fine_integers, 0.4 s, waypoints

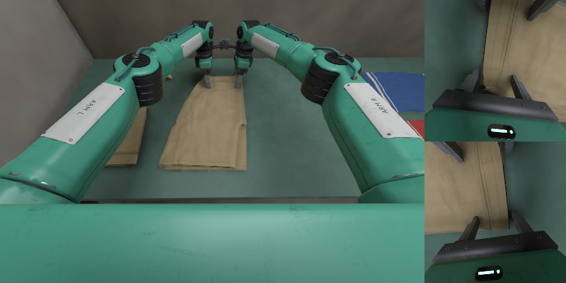R 793 -114 816, -6 12 -99, 100 2 -6, 76. L 793 15 816, -5 -12 -99, -100 1 5, 74. Base. Head 0 58. Camera 122 0 1346, 53 0 -85, 0 -100 0
79297,-11360,81586,-21146,-21436,-655,7551,79264,1460,81597,21287,-21417,703,7412,0,0,0,-12,10123

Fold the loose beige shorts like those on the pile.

78908,-11373,81274,-21174,-21422,-620,5951,78815,1478,81319,21283,-21413,687,6012,4,-6,0,-10,10123
